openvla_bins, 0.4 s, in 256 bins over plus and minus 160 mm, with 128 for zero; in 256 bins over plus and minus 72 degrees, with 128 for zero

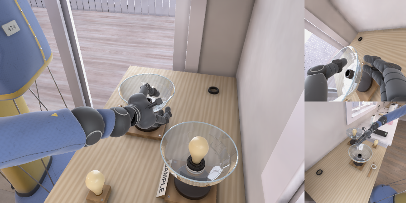R 26 5 811, 45 -18 88, 40 92 -2, 44, tips 0 -34 177, 15 32 178, -15 32 178. Base. Camera 713, -1 -78 -63

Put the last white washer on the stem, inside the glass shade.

118 115 108 124 127 127 114 128 118 128 128 137 128 128 137 128 128 128 128
